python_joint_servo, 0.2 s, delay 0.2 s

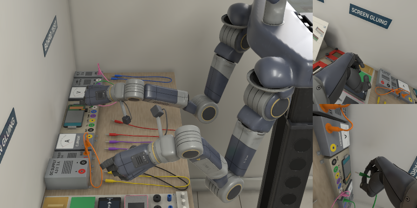R joints -32 31 15 82 -54 -61 -16, 630 -169 133, 32 -75 -57, 94 31 12, 0, tips 18 36 106, 19 57 107, 6 45 63, -10 43 56, -22 42 51. L joints 26 26 8 117 34 -90 40, 514 297 243, 50 -63 -59, -78 -62 0, 14, tips 17 -27 106, 17 -68 108, 6 -44 74, -10 -40 66, -21 -39 60. Torso joints 615. Base. Camera 430 1170 999, -3 -83 -55, -100 3 1
right.servo_j([-0.563, 0.546, 0.262, 1.434, -0.943, -1.070, -0.271])
right.gripper.move(0.000)
right.move_thumb(0.018, 0.036, 0.106)
right.move_index(0.019, 0.057, 0.107)
right.move_middle(0.006, 0.045, 0.063)
right.move_ring(-0.010, 0.043, 0.056)
right.move_little(-0.022, 0.042, 0.051)
left.servo_j([0.460, 0.448, 0.139, 2.038, 0.599, -1.572, 0.693])
left.gripper.move(0.014)
left.move_thumb(0.017, -0.027, 0.106)
left.move_index(0.017, -0.068, 0.108)
left.move_middle(0.006, -0.044, 0.074)
left.move_ring(-0.010, -0.040, 0.066)
left.move_little(-0.021, -0.039, 0.060)
torso.move(0.615)
base.move(0.000, 0.000, 0.000)

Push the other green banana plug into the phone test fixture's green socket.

right.servo_j([-0.471, 0.360, 0.225, 1.430, -0.868, -0.689, -0.360])
right.gripper.move(0.001)
right.move_thumb(0.019, 0.043, 0.103)
right.move_index(0.020, 0.050, 0.105)
right.move_middle(0.007, 0.045, 0.063)
right.move_ring(-0.010, 0.043, 0.055)
left.servo_j([0.461, 0.448, 0.139, 2.037, 0.599, -1.571, 0.692])
left.move_thumb(0.016, -0.027, 0.107)
left.move_index(0.018, -0.068, 0.108)
